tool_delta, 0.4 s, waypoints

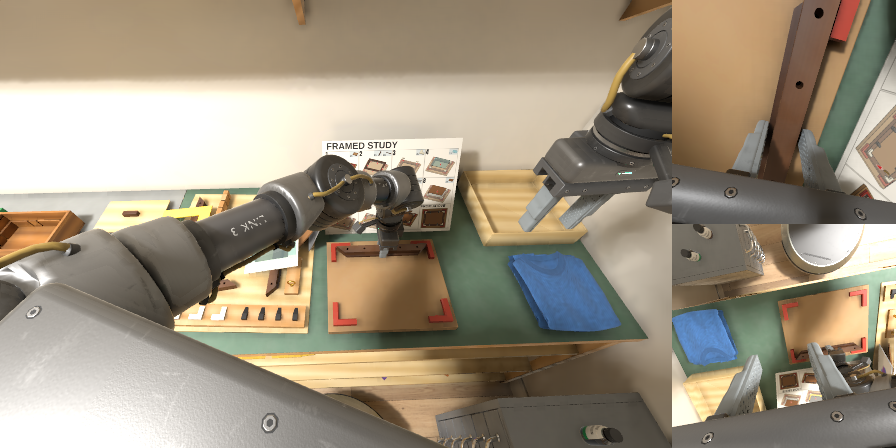R 296 302 243, 0 100 0, -100 0 -8, 50. L 141 719 468, 1 100 0, -3 0 100, 34. Base. Head 20 52. Camera 763, 0 79 62, 100 0 0

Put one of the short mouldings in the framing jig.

R501500500500500500500 L507497483500501498500 B500500499 E500500
